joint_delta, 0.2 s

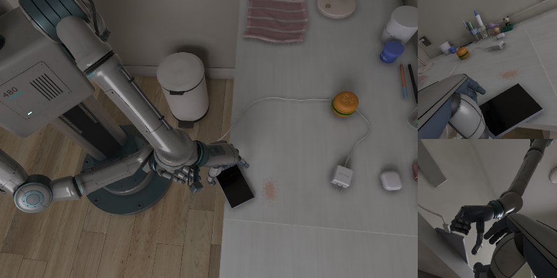R joints 42 2 88 74 -115 89 -86, 521 205 6, 94 34 -3, 3 1 100, 46, tips 14 17 122, 21 78 123, 4 78 123, -13 79 120, -28 80 107. L joints 144 -10 -2 102 118 42 -65, 588 277 24, 21 -3 -98, -23 -97 -2, 58, tips 15 5 122, 15 -99 120, 6 -36 87, -8 -31 78, -18 -32 70. Torso joints 619. Camera 768 135 766, -37 20 -91, 63 78 -8

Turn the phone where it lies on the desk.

R500500500500500500500499t500500500m500500500r500500499l500500500 L484496498496494489518499t500499500i500500500m500500500r500500499l500500500
